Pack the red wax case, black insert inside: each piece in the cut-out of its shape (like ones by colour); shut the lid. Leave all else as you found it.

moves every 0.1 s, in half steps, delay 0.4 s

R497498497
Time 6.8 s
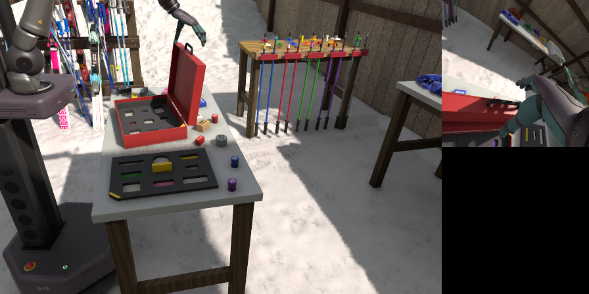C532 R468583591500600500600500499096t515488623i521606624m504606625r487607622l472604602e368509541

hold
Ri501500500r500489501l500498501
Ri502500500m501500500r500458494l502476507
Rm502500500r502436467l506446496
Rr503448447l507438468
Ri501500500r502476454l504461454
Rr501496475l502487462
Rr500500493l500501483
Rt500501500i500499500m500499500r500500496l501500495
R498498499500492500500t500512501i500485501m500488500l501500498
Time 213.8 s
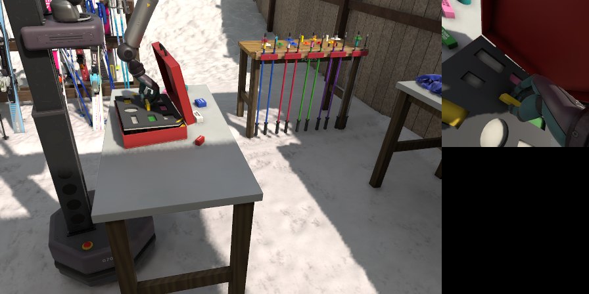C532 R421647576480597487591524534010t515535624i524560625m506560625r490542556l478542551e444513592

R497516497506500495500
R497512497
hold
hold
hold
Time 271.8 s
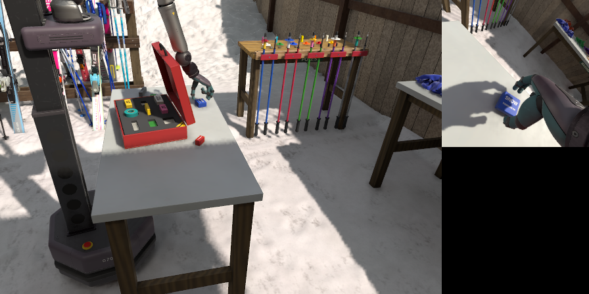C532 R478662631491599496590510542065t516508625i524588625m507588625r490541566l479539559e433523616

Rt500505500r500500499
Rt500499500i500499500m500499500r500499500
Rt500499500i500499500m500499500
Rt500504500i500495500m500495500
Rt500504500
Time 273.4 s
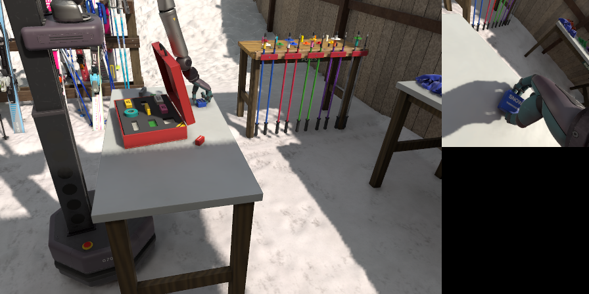C532 R478667631491599495590511543043t515517625i524575625m507575625r490541566l479539559e434529616

R507448483r500500497l500500498
R514438467
R525432436500502500500r499500497l500501498
R535428408
R546432384500504500500
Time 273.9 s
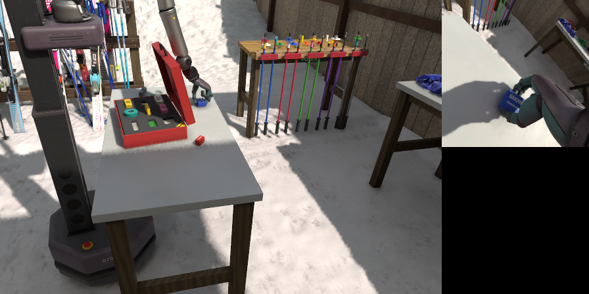C532 R478666631491599495590511543041t515518624i524575626m506574625r491540561l479539555e434527616

R550438371r500501498l500501499
R555448362
R556454358502504501500
R557460354t500518496r500502499l500501499
R557464354500504500500
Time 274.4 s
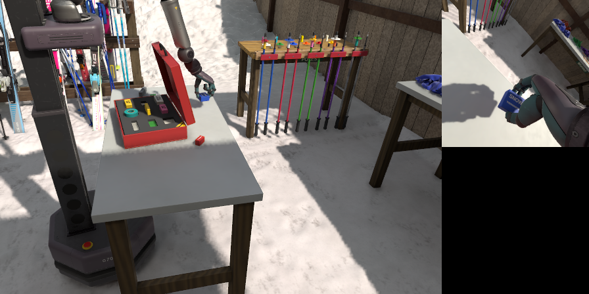C532 R482654620491599495590510542041t515518624i524574626m506574625r490540558l479540552e439515604

R557468352500504500500
R555470352
R552474350500504500500
R546476349500504500500
R541478345
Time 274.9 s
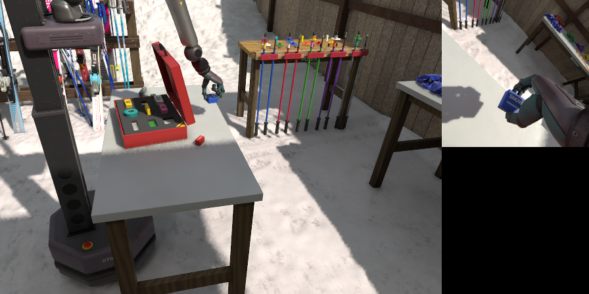C532 R493645594490599496591510540041t515518624i524574626m506574625r490542556l478542551e446508575

R533480343501504498500
R521484340501506498500
R509488338
R490496341501506498500e401570353
R472504346e399564373
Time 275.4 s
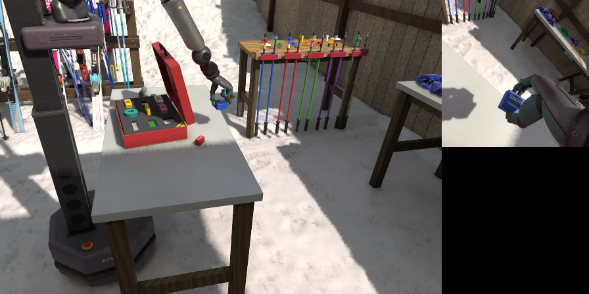C532 R503641566490599496592511538041t514518624i523574626m506574625r490543556l478542551e442510537

R446514355500504500500e400554392
R423524370500504500500e401540409
R398530391500504500500e400522421
R379532413e403508432
R363530442e412488445
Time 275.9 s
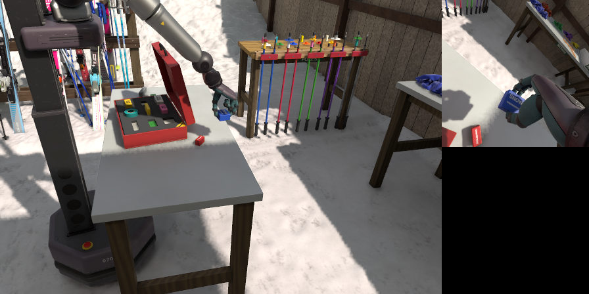C532 R504639536490599496593510535041t514518624i523574626m506574625r490543556l478542551e425522506

R352524472
R348516506500498500500
R350512538t502517497
R355504562499496502500
R361498578501496502500
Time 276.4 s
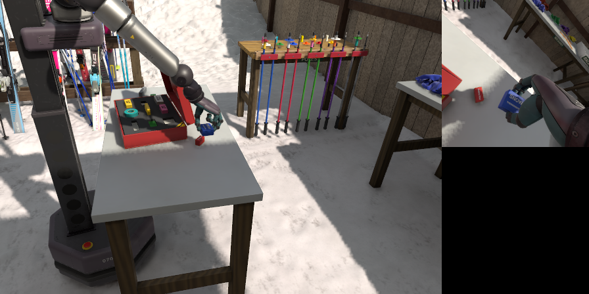C532 R486645516490599497594510533041t514518624i523574626m506574625r490543556l478542551e407527491

R369494587499496502500
R375492593500496500500
R392490600e567476569
R412488602
R444488594499498502500
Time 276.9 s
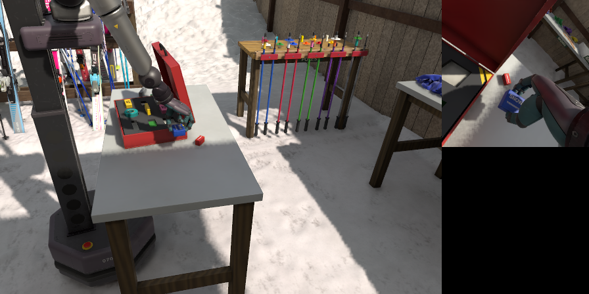C532 R459647522490599497593510535041t515518624i523574626m506574625r490543556l478542551e410512496

R476488585
R513490579
R537492573
R550498566500502500500
R547508555
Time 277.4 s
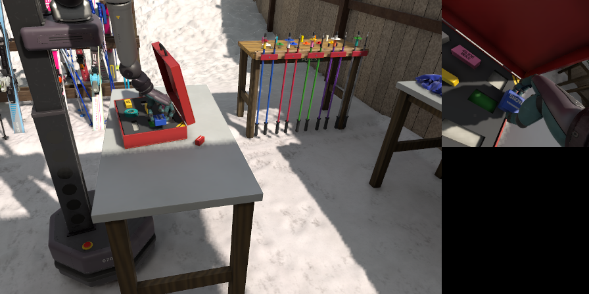C532 R440646540491600497593510536041t515518624i523574626m506574625r490543556l478542551e423506509

R533520539
R519528522
R507524510
hold
hold
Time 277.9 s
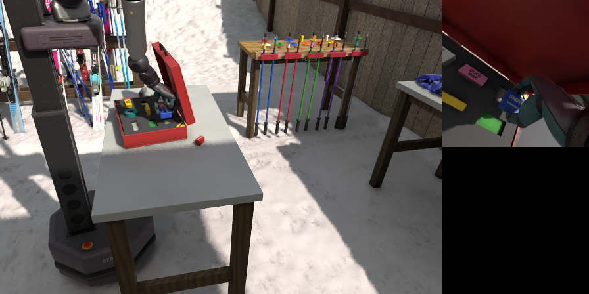C532 R445645553490599496593511536041t515518624i523574626m506574625r490543556l478542551e432506521

hold
R498500499
hold
hold
hold
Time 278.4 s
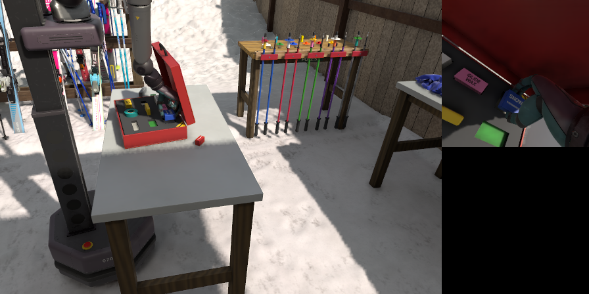C532 R448649556490599497593511536041t515518624i523574626m506574625r490543556l478542551e435510524

hold
hold
R498506499
R498516501
R498522501
R498524501
R498518499
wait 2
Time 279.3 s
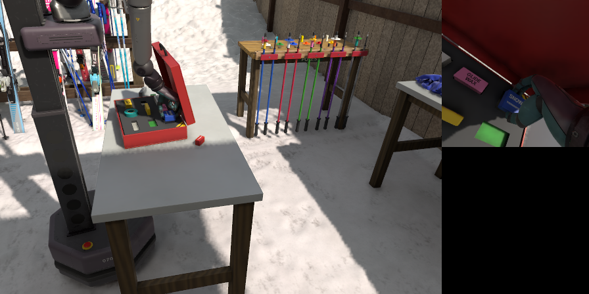C532 R448650556490599497593511536041t515518624i523574626m506574625r490543556l478542551e436511524

hold
Rt500517497m500491497
hold
Rt500513498i500493499m500493498
Rt500505500i500498500m500498500
R498496501t500499500i500501500m500501500
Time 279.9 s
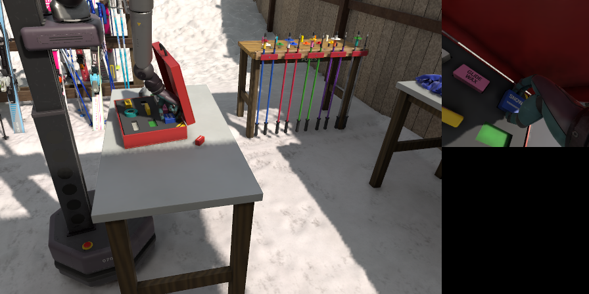C532 R448653556490599497593511536041t515518624i523574626m506574625r490543556l478542551e437514524

R498494501t501497500i500504500m500503500
R498492501t501496500i500506500m500505500
R498482499t501495500i500506500m500506500r500500503l500498504
R498470501t500497500i500503500m500504500r500499504l500499503
R490452507501506498500t500499500r500498507l501498506
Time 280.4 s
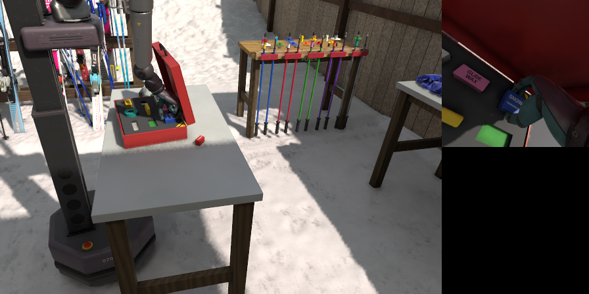C532 R448653556490599497593511536043t514516625i524575626m506575626r490543556l478542551e437514524

R476436518502514499500t500501500r500499504e487440509
R459420534502524499500r500501504l500500503
R446410549504534499500r500500502l500500502
R436414571505540497500r500500502
R430424590507546498500
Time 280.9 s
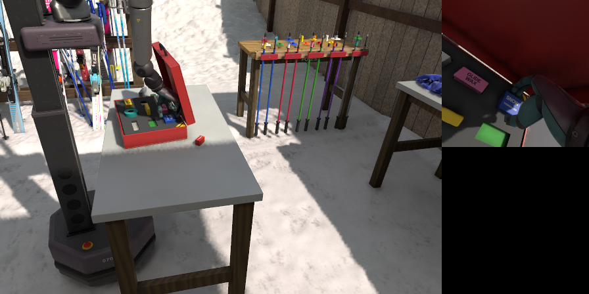C532 R448650557490599497593510536054t515512625i524581626m506581626r490541560l478540554e436511524

R429442609507546498500r500499501l501500501
R431458622505546497500r500499501e549526597
R435472631505544497500
R438484636503542497500r500500501l500500501
R440492637503540497500
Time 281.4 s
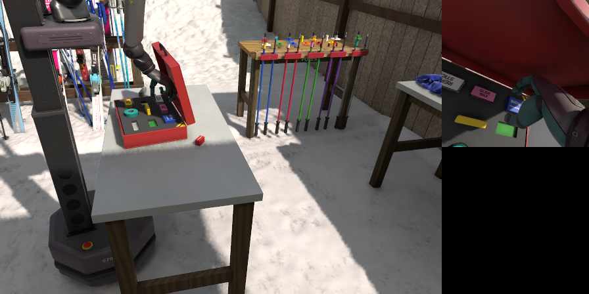C532 R439634567491600502598508516053t515513625i524581626m506581626r490541564l478539558e436499532

R437498638503536497500
R433504637505532497500e528602641
R428508635505528497500e515606642
R419514629506524495500e501612646
R414518625506518495500e486610648
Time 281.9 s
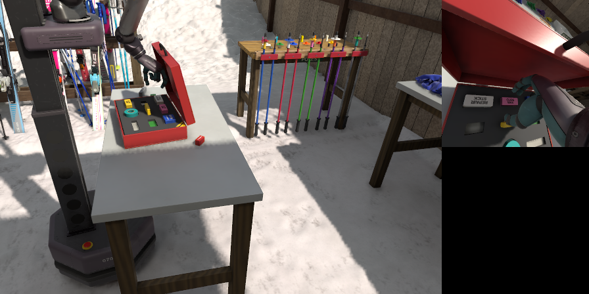C532 R428629592495600508599506487053t515513625i524581626m506581626r490540566l479539560e445508553

R411528620506508493500
R415536621506500493500
R425544622506490493500
R435550625506484495500e445568619
R446556628505478497500e443558604
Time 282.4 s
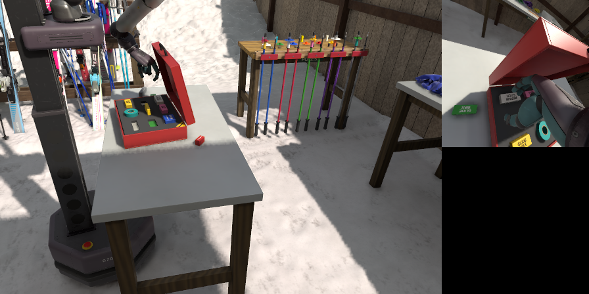C532 R417630615499599511595504471053t515513625i524581626m506581626r490541566l479539560e449527580

R456562629505474497500
R464568623505472497500
R471574614505472497500
R478576591503476497500
R484572568502482499500
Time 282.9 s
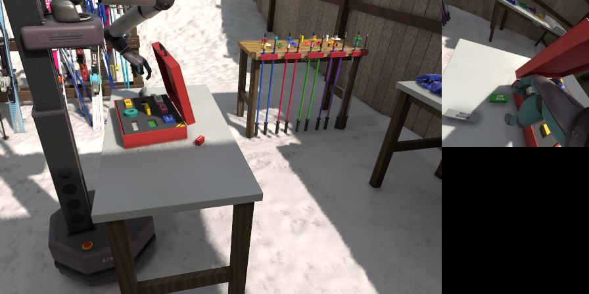C532 R402639641502599514597501474053t515513625i524581626m506581626r490541566l479539560e440543606

R490566541502488499500
R494556521e478542510
R498538508e486530504
hold
hold
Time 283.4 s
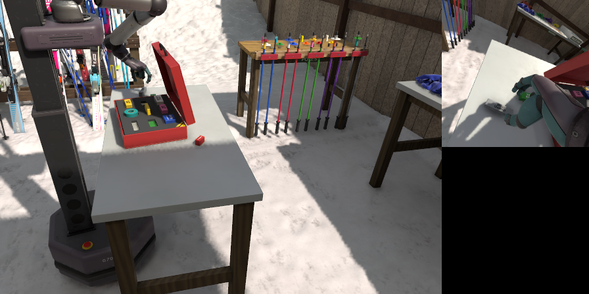C532 R396653662502599516600500490053t515513625i524581626m506581626r490541566l479539560e429551619

R499502498
R499500498
hold
hold
R499512498t500506500i500494500m500494500
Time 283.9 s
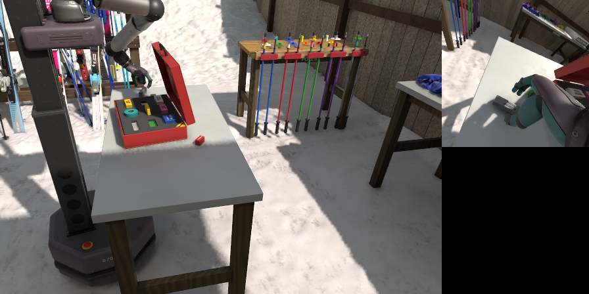C532 R396660665501598517600500493053t515513625i524581626m506581626r490541566l479539560e427556621

R499526498t500502500i500499500m500499500
R499538498t500508499i500496499m500496499r500500499l500500499
R499540498t500504500i500494500m500495500r500499500l500499500
R501530498t500504500i500495500m500495500
Rt500503500i500495500m500495500
Rt500504500i500496500m500495500
R499500498t500501500i500499500m500499500r500501500l500501500
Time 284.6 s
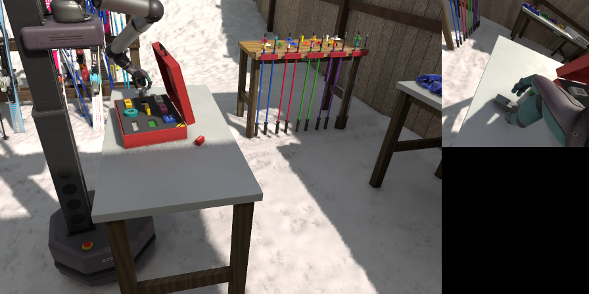C532 R396663665501598517600500493047t515517624i524578625m506578625r490541566l479539560e426558621

Rt500506499i500497499m500497499r500501499l500501499
Rt499502500i500499500m500499500r500501500l500501500
Rt500505499i500497499m500497499r500500499l501500499
Rt501510498i499494499m500494499r500500497l501500498
Rt500499500i500500501m500500501r500500501l501500500
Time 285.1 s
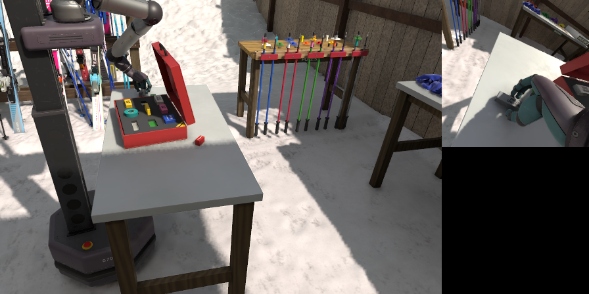C532 R396667665501598517600500493033t515522624i524571625m506571625r490540566l478538560e425560622

Ri500502501m500502501l500500501
Rm500503501r500500502
R499498496
hold
hold
hold
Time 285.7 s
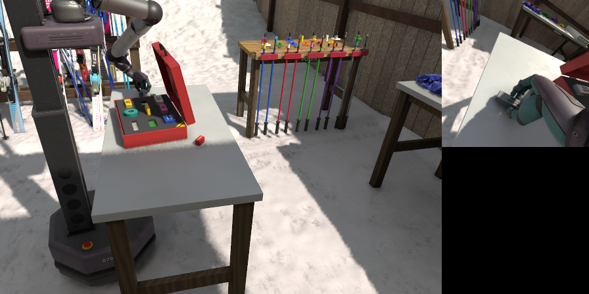C532 R396667665501598517600500493028t515526624i524569626m506569625r490540566l479539559e424560622

hold
Rt500504500i500495500m500495500
hold
Rt500504500i500495500m500495500
Rt500503501i500494500m500495500
Rt500503501i500494500m500495500
Rt500504500i500494500m500494500
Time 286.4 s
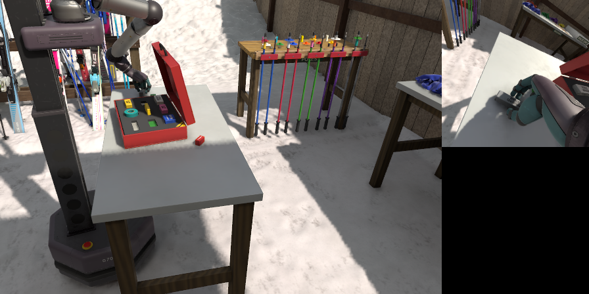C532 R396667665501598517600500493026t515526624i524567626m506567625r490540566l479539560e425560621

Rt500502499i500498499m500499499
Rt501509497i499496498m500497498r500500499l500500499
Rt501516495i499494497m500494497r500500497l500500497
Rt502519494i498492497m500492496l501500497
R501486498r500500497
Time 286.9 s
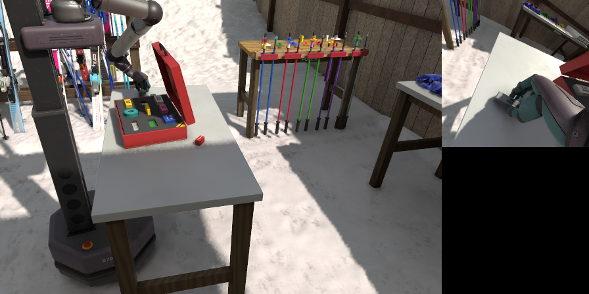C532 R396667665501598517600500493017t515529625i524561626m506561626r490540566l479539560e425560621

R501466498500498500500r500500497l501501498
R502444492l500500498
R505428483500496500500i499491497r499500497l500500498e529452486
R509422467500494500500r499500497l500500498e538444476
R517426449500490500500e544446463
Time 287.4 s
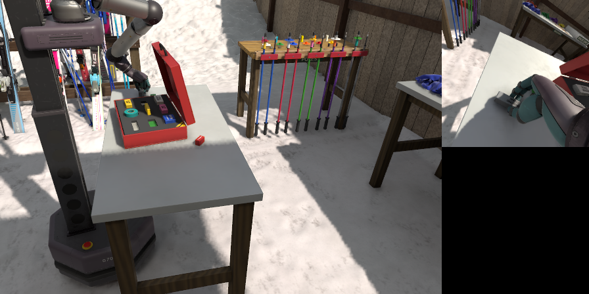C532 R396666665501598517600500493015t515531624i523561625m507561625r491540563l479539557e425560622

R526438426500484500500r500501497l500501498
R535452400500478500500
R543464379500472500500
R552470365500466500500r500501499l500501499
R556474358500462500500e554426405
